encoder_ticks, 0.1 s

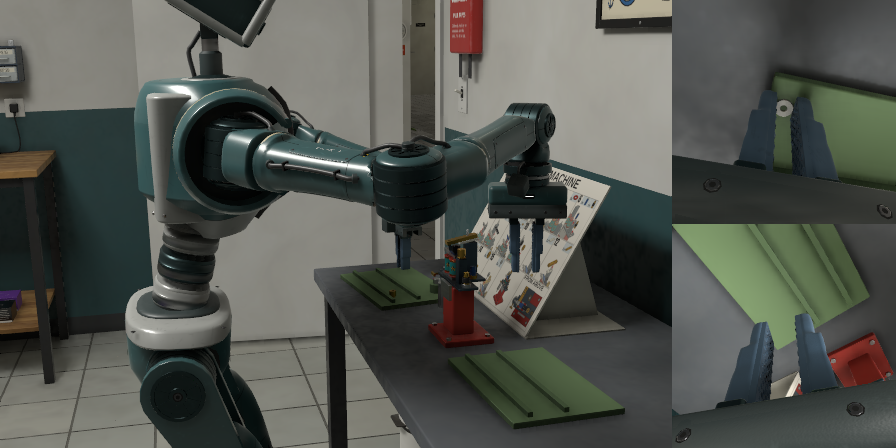R joints 84 56 -77 100 -93 99 -28, 469 -287 1039, 0 -1 -100, -95 32 0, 18. L joints 71 64 -90 95 -100 73 -139, 450 356 872, 1 -1 -100, 14 -99 1, 13. Torso joints 444. Base. Camera -25 -1442 1379, 17 96 -22, 98 -18 -3
3001,2681,1176,3182,994,3177,1727,18,2852,2772,1027,3130,910,2880,465,13,444,0,0,2048

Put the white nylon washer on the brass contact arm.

3001,2681,1176,3182,994,3177,1727,18,2862,2775,1033,3145,915,2895,474,10,444,0,0,2048
